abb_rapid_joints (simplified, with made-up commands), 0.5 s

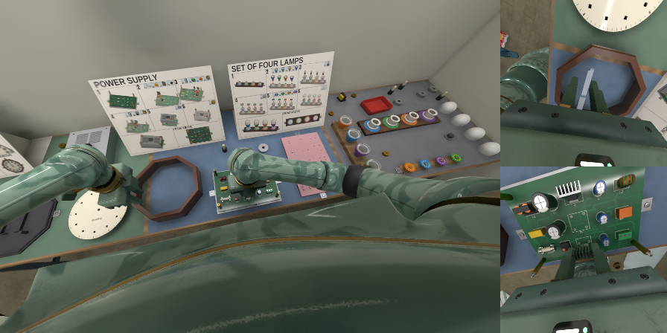R joints 33 19 -70 111 79 -127 120, 289 -43 57, 0 0 -100, 0 -100 0, 31. L joints 40 66 -63 123 90 -98 -6, 328 305 111, -1 1 -100, 100 1 -1, 23. Torso joints 423. Base. Camera 101 -13 628, 44 -9 -89, -21 -98 0
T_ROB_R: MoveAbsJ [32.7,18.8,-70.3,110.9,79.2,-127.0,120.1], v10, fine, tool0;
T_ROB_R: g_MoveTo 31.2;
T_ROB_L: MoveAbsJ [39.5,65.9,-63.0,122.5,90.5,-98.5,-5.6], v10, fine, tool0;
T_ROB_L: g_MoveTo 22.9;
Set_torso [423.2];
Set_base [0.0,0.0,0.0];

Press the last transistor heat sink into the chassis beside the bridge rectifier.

T_ROB_R: MoveAbsJ [32.1,19.0,-70.2,110.1,77.6,-125.5,118.5], v10, fine, tool0;
T_ROB_R: g_MoveTo 20.2;
